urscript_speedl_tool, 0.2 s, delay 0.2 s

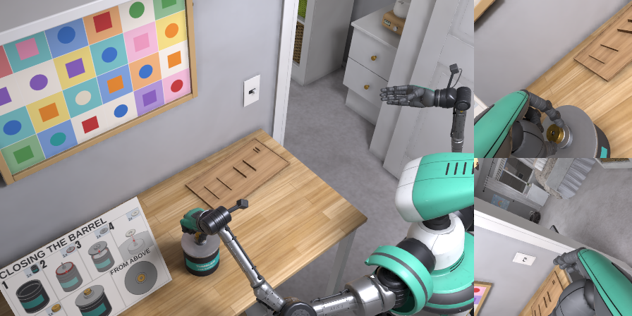R 540 1079 1335, -96 1 -26, -24 39 89, 96, tips 15 -12 123, 21 106 124, 4 106 125, -13 107 122, -28 104 102. L -92 1244 882, 0 100 1, 59 1 -80, 4, tips 1 -32 124, 27 -57 125, 7 -45 69, -10 -41 62, -21 -41 56. Base. Camera 1394, 1 72 69, 100 -1 0

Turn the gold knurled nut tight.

speedl(in_tool([0.000, 0.000, 0.000, 0.00, 0.00, 0.00]), a=5) # right
rq_move(0) # right
set_thumb([0.000, 0.000, 0.000]) # right
set_index([0.000, 0.000, 0.000]) # right
set_middle([0.000, 0.000, 0.000]) # right
set_ring([0.000, 0.000, 0.000]) # right
set_little([0.000, 0.000, 0.000]) # right
speedl(in_tool([0.000, 0.000, 0.000, 0.00, 0.00, 0.00]), a=5) # left
rq_move(232) # left
set_thumb([0.013, 0.019, 0.001]) # left
set_index([-0.007, -0.018, 0.000]) # left
set_middle([0.000, 0.000, 0.000]) # left
set_ring([0.000, 0.000, 0.000]) # left
set_little([0.000, 0.000, 0.000]) # left
set_base([0.000, 0.000, 0.00])
